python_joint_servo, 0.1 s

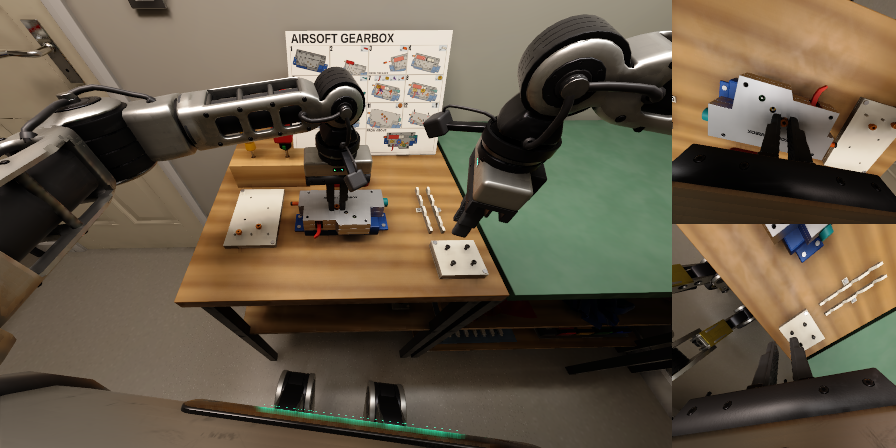R joints 98 48 -91 122 -84 91 -1, 360 -160 152, 0 0 -100, 96 -27 0, 18. L joints 80 20 -84 91 -100 93 81, 447 41 79, 0 1 -100, -18 98 1, 11. Torso joints 372. Base. Head 6 52. Camera 115 8 438, 61 6 -79, 11 -99 0
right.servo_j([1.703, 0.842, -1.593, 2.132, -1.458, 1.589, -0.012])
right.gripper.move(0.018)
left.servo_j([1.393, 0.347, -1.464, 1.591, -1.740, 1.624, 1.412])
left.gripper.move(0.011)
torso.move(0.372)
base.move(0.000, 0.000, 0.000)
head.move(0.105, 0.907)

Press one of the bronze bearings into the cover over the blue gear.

right.servo_j([1.703, 0.842, -1.594, 2.131, -1.458, 1.589, -0.013])
left.servo_j([1.392, 0.351, -1.467, 1.592, -1.740, 1.615, 1.334])
left.gripper.move(0.000)
